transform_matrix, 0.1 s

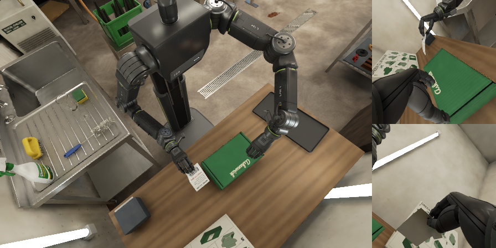R 441 -277 181, 88 -7 -48, 48 -3 88, 0, tips 13 33 104, 18 42 105, 3 43 105, -10 38 102, -23 40 92. L 559 7 146, 6 3 -100, 8 100 3, 68, tips 12 1 104, 18 -79 105, 3 -80 105, -10 -80 102, -23 -79 90. Base. Camera 584 -332 945, -38 21 -90, 65 75 -10
right matrix: 0.080 0.477 0.875 0.441 0.997 -0.032 -0.074 -0.277 -0.007 0.878 -0.478 0.181; gripper: 0.000; thumb: 0.013 0.033 0.104; index: 0.018 0.042 0.105; middle: 0.003 0.043 0.105; ring: -0.010 0.038 0.102; little: -0.023 0.040 0.092
left matrix: -0.995 0.080 0.057 0.559 0.082 0.996 0.030 0.007 -0.055 0.034 -0.998 0.146; gripper: 0.068; thumb: 0.012 0.001 0.104; index: 0.018 -0.079 0.105; middle: 0.003 -0.080 0.105; ring: -0.010 -0.080 0.102; little: -0.023 -0.079 0.090
base: 0.000 0.000 0.000

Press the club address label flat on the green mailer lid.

right matrix: 0.071 0.470 0.880 0.469 0.997 -0.030 -0.065 -0.198 -0.004 0.882 -0.471 0.184; thumb: 0.014 0.042 0.101; index: 0.017 0.037 0.103; middle: 0.004 0.041 0.104; little: -0.023 0.041 0.092
left matrix: -0.995 0.081 0.058 0.560 0.082 0.996 0.029 0.007 -0.055 0.034 -0.998 0.146; thumb: 0.012 0.002 0.104; ring: -0.010 -0.079 0.102; little: -0.023 -0.081 0.090
